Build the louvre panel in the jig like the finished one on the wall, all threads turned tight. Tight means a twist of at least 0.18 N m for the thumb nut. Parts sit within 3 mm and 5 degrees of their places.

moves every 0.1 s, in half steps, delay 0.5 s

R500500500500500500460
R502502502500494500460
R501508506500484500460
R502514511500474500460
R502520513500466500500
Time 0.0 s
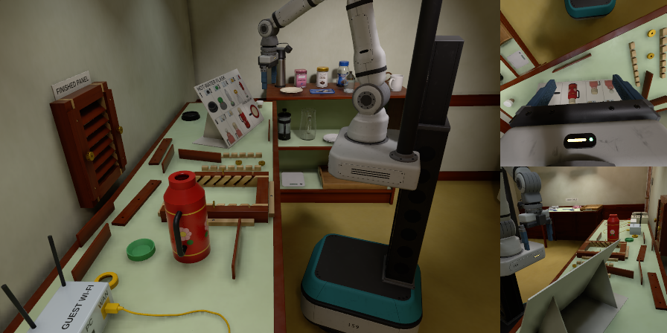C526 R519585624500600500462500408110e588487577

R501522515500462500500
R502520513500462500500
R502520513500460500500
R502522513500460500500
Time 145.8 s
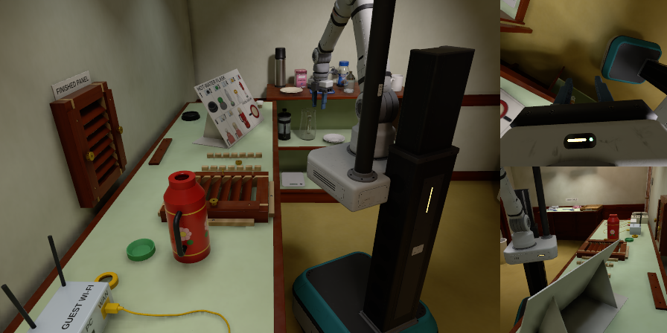C526 R568617643500600500568500427042e588495579

B505514515
B507514533
R496502499 B509514549
B511515562
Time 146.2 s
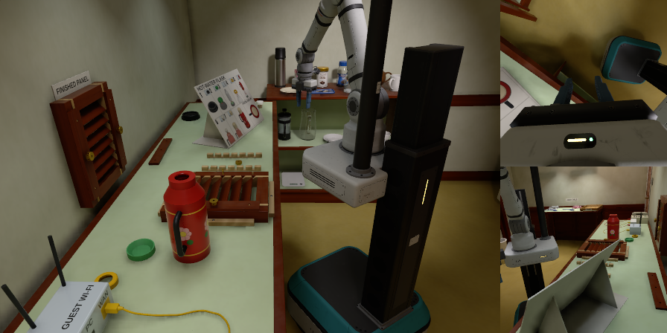C526 R560617646500600500572500431042e583495583

R496500499 B514516572
R496500499500498500500 B515516578
B516517582
B517519581
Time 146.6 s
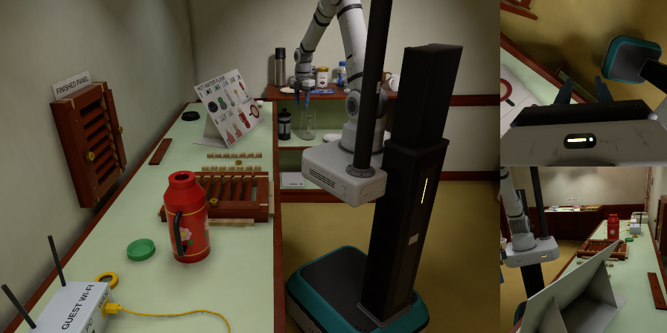C526 R554617645500600500574500433042e578495583

B516520581
B514520580
B514523572
B513526561
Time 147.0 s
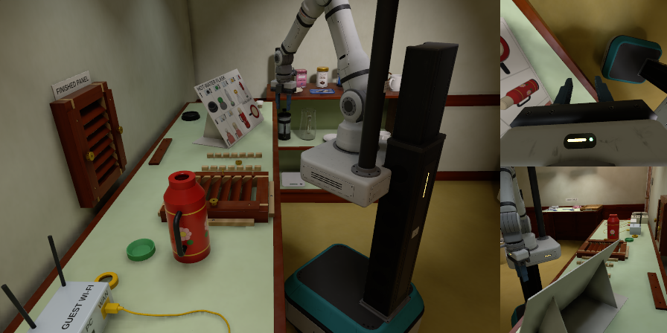C526 R526616636500600500588500453042e565495581

B510526552
B508528538
B504529521
R500500502 B501530506
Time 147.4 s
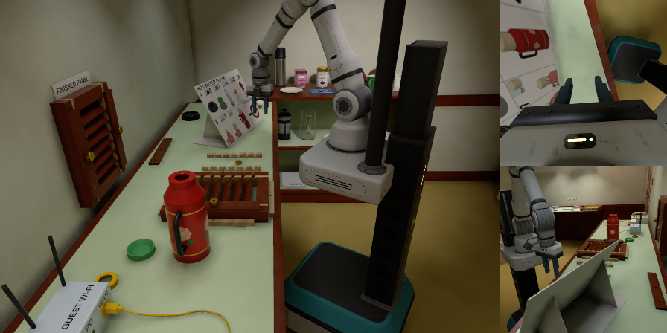C526 R503616623500600500596500471042e551495577

hold
hold
R500500500500502500500
hold
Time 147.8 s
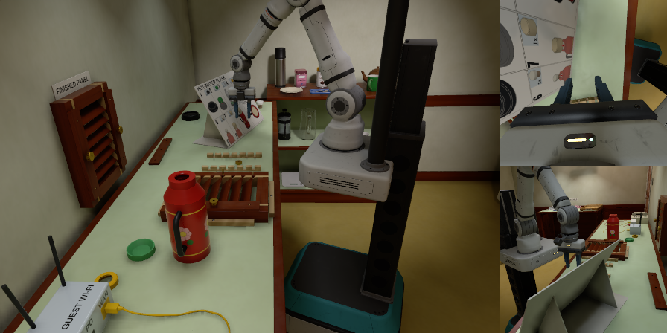C526 R486617611500600500599500487042e542495573

hold
hold
R483488484500498500524 B500500500
R463474468
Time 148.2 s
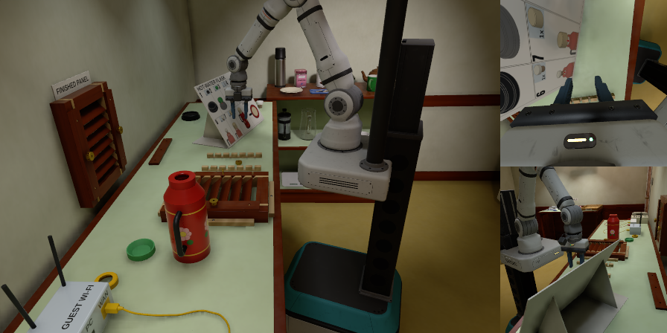C526 R486616611500600500599500486042e542495574

R439466459500498500500
R426460451500496500500
R412462450500494500500
R403472455500494500500
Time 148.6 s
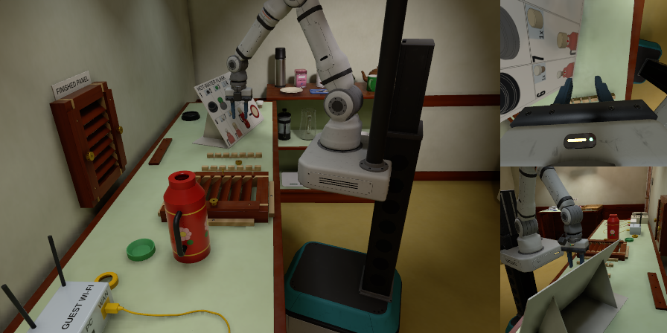C526 R485615611500600500599500486042e541495573

R401478464
R401482473500496502500
R398488480498494502500
R395494484
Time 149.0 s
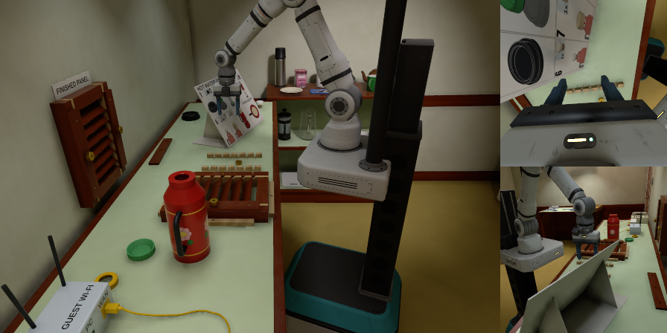C526 R469608602500600500599500489066e537496569

R396502490500496500500
R397508494
R398518502500496502500
R399526507500496502500
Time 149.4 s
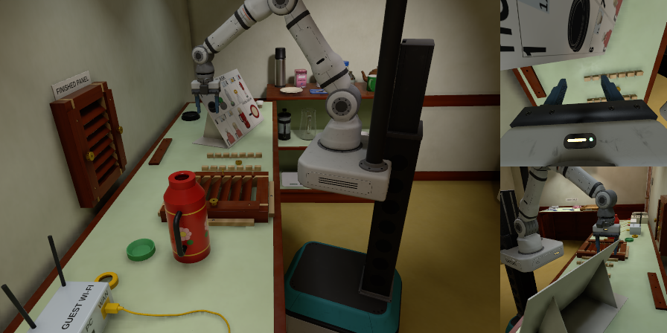C526 R445603595500600500600500493066e525503568

R403538516500496502500
R408546521500496502500
R416552524502496502500
R426554522502496500500
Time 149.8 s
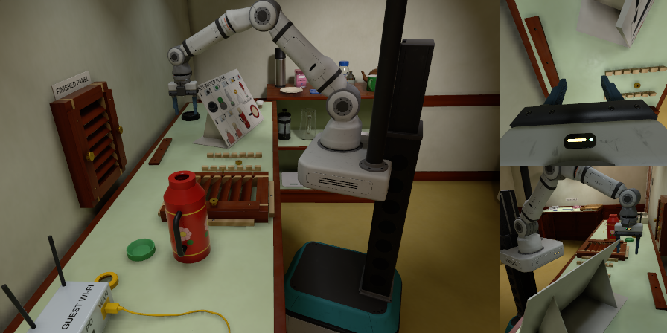C526 R423606594501600500600499495066e509517569

R450548515
R472538509500498502500
R489516504
R498504502
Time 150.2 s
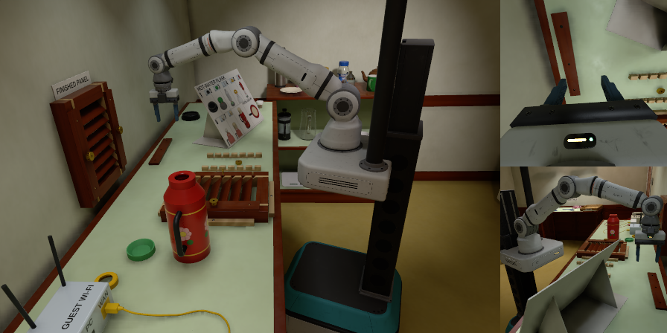C526 R406614598500600500600500498066e493540573

hold
hold
hold
hold
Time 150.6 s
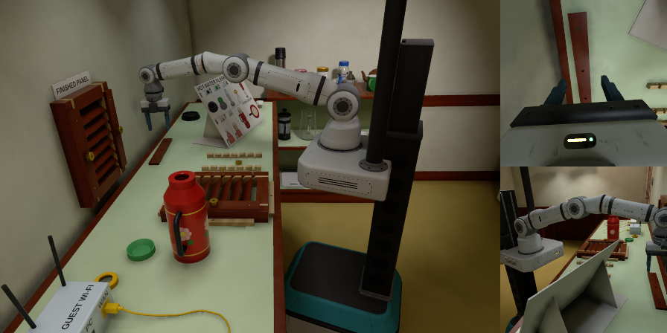C526 R399622600501600500600499500066e487557574

hold
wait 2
R502520500500500500488
R500544502
R500568502
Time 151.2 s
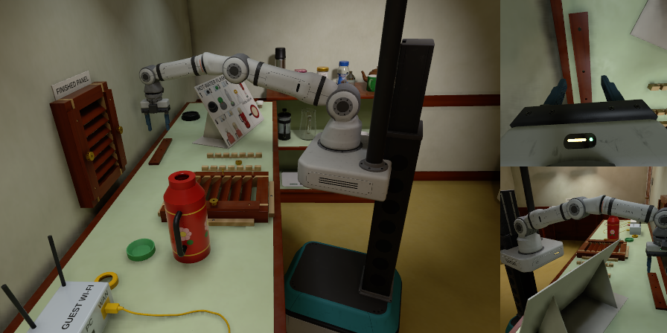C526 R398622600500600500600500500066e487557574

R500576502
R500568502
R500556502
R500544500
R500534500
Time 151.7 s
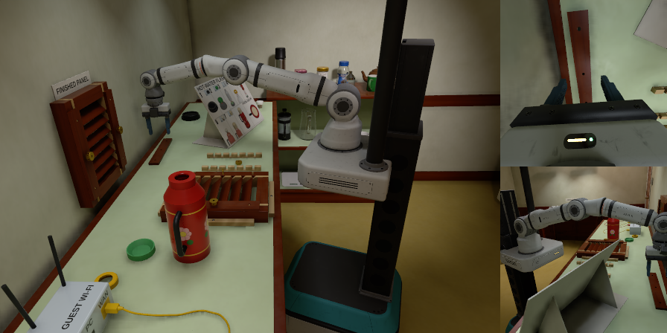C526 R398631600500600500600500500056e487560575

R502518500
hold
R500498500
R500498500500500500460
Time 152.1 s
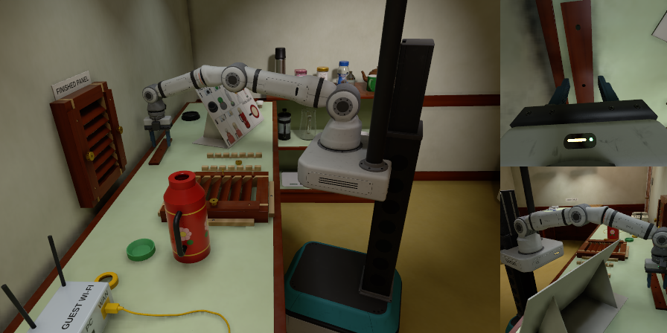C526 R398645600500600500600500500054e485566575

R500500500500500500460
R500500500500500500460
hold
R500498498500500500460
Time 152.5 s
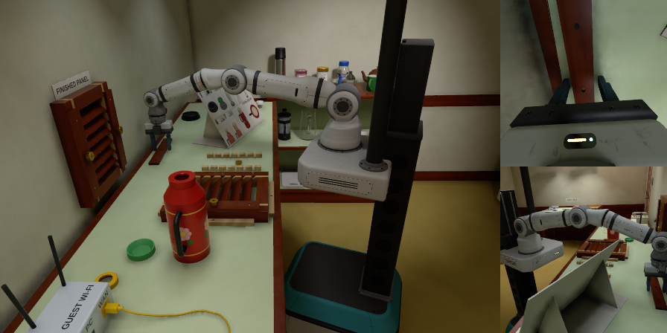C526 R398646600500600500600500500054e485567575

R500498498500500500490
R500498500500500500490
R500500500500500500490
hold
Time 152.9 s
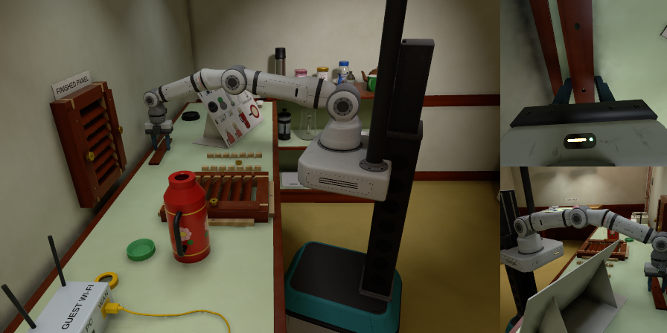C526 R398646600500600500600500500041e485568575

hold
hold
R502498500
hold
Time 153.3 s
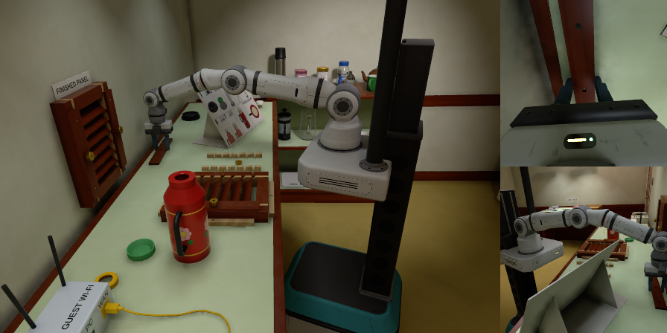C526 R398646600500600500600500500041e485568575

hold
R500500500
hold
R500494500
R500472500
R502446498500496500500
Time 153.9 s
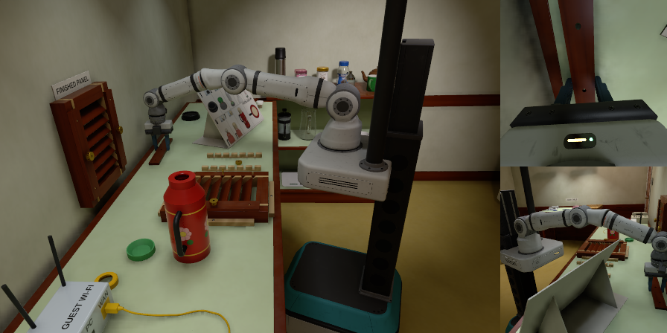C526 R398646600500600500600500500041e485567575

R510428492500484500500
R520424481500472500500
R538440463500466500500
R555464446500464500500
